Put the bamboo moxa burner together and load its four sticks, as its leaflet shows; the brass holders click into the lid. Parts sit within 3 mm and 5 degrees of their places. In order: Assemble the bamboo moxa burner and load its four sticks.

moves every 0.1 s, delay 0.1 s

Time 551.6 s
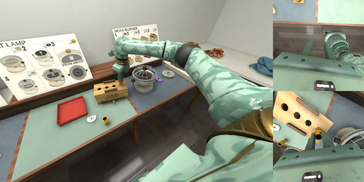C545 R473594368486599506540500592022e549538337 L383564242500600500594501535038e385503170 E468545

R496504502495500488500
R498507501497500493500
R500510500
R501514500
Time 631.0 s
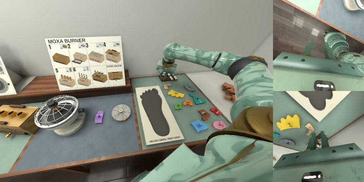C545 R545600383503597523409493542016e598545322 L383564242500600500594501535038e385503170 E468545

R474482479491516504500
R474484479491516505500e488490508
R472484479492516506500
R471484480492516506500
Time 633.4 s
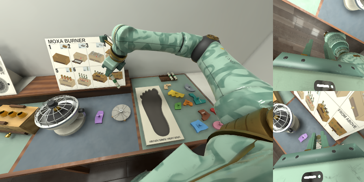C545 R459569350449582527539494592016e561532336 L383564242500600500594501535038e385503170 E468545

R468487500505516508500
R468487500506516507500
R468486501507516507500
R468486501507516508500
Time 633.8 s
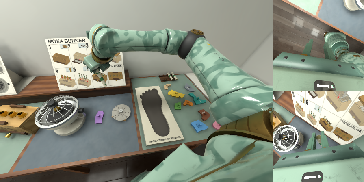C545 R445563350449573545561494579016e547529336 L383564242499600500594501535038e385503170 E468545

R468485502507516508500
R469485502507516507500
R469485501507516507500
R469485501506516507500
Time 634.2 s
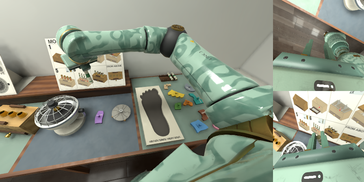C545 R430557350454563563579496561016e529525332 L383564242499600500594501535038e385503170 E468545

R471486501506516507500
R478489501506512505500
R485491501504508504500e477495485
R493495501502505502500
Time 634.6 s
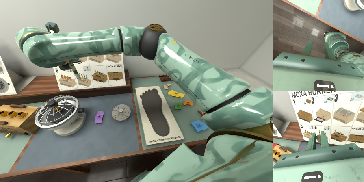C545 R419552351464554576590499543016e512523324 L383565242500600500594501535038e385503170 E468545

hold
hold
hold
hold
hold
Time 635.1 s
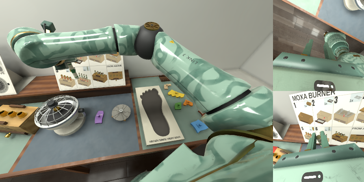C545 R418551351465552578591500541016e508522321 L383564242500600500594500535038e385503170 E468545

B502506503
B506518509
B510530515
B513540520
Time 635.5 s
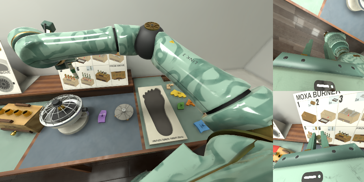C545 R417551351465552578591501541016e510522321 L383564242499600500593501535038e386503171 E468545

B516548524
B518555528
B519559530
B519558529
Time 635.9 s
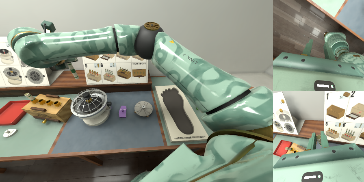C545 R418551351465552578591500541016e513522322 L383564242499600500594501535038e388503172 E468545

B518556528
B516550525
B514542521
B511532516
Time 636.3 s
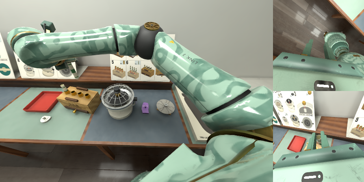C545 R418552351466552578591500541016e512522322 L383564242500600500594500535038e388503172 E468545

B507520510
hold
hold
hold
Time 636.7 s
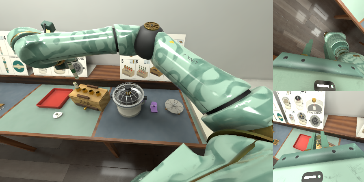C545 R418551351466552578591500541016e509522321 L383564242500600500594500535038e385503170 E468545

hold
hold
hold
hold
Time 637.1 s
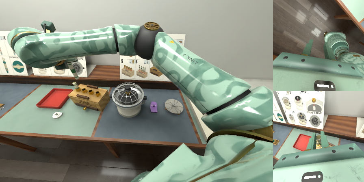C545 R418551351465552578591500541016e509522321 L383564242500600500594500535038e385503170 E468545

hold
hold
R500511499
R501523498
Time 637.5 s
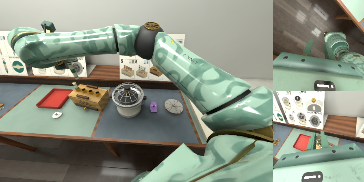C545 R418552351465552578591500541016e508522321 L383564242500600500594500535038e385503170 E468545

R501534497
R501538497
R501532497
R501523497
